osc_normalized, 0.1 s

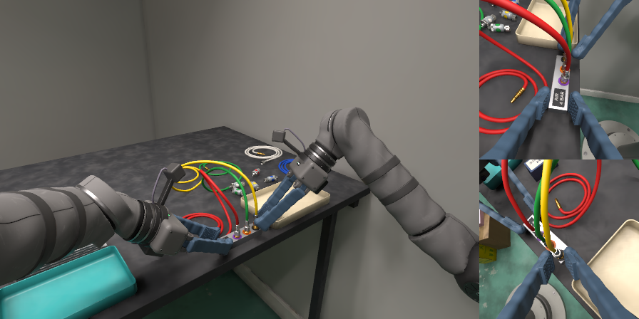R 448 -294 37, 48 44 -76, 50 -85 -17, 16. L 499 -201 25, -30 -75 -59, -93 38 0, 27. Camera 233 183 396, 46 -80 -39, -86 -50 1

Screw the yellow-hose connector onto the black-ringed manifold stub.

[0.003, 0.001, 0.002, -0.051, 0.049, 0.041, 0.75, 0.000, 0.000, 0.000, 0.000, 0.000, 0.000, 0.73]
